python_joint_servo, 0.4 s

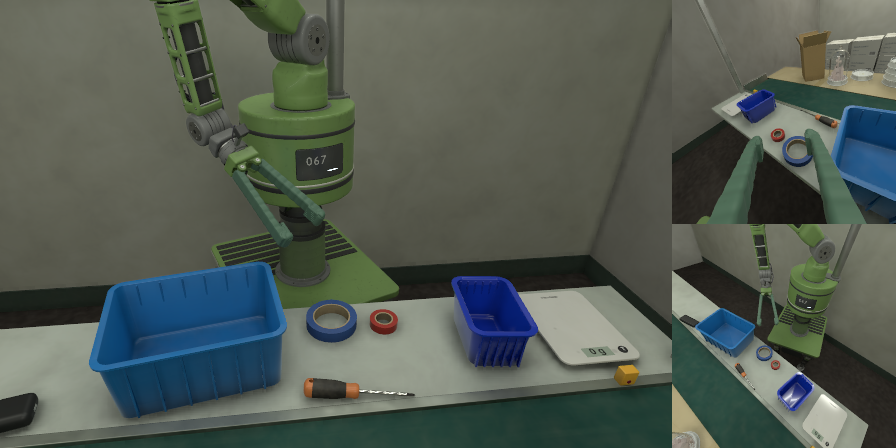R joints 62 52 137 96 57 -6, 462 -174 954, 74 38 -55, 41 -91 -7, 84. Torso joints 105. Camera 1222 -483 1407, -78 40 -48, 46 89 1
arm.servo_j([1.086, 0.903, 2.389, 1.681, 0.996, -0.098])
arm.gripper.move(0.084)
torso.move(0.105)

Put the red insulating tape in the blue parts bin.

arm.servo_j([0.771, 0.954, 2.343, 1.987, 0.886, -0.154])
